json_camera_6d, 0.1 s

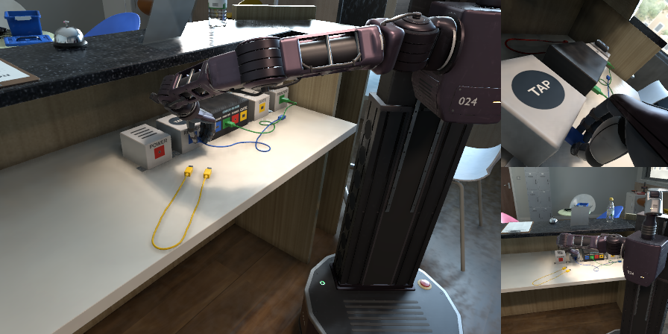R -147 -82 1033, -9 80 60, 61 -43 66, 10, tips 12 27 104, 17 52 106, 4 47 105, -11 44 103, -23 43 92. Base. Camera 1257, 4 -86 -51
{"arm": {"position": [-0.147, -0.082, 1.033], "rotation": [-0.785, -0.424, 0.452, 0.614, -0.430, 0.662], "gripper": 0.010, "thumb": [0.012, 0.027, 0.104], "index": [0.017, 0.052, 0.106], "middle": [0.004, 0.047, 0.105], "ring": [-0.011, 0.044, 0.103], "little": [-0.023, 0.043, 0.092]}, "base": [0.000, 0.000, 0.000]}

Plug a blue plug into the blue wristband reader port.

{"arm": {"position": [-0.147, -0.083, 1.034], "rotation": [-0.785, -0.425, 0.452, 0.614, -0.430, 0.662], "gripper": 0.000, "thumb": [0.015, 0.049, 0.096], "index": [0.017, 0.036, 0.100], "middle": [0.004, 0.040, 0.102], "ring": [-0.011, 0.042, 0.102], "little": [-0.023, 0.043, 0.092]}, "base": [0.000, 0.000, 0.001]}
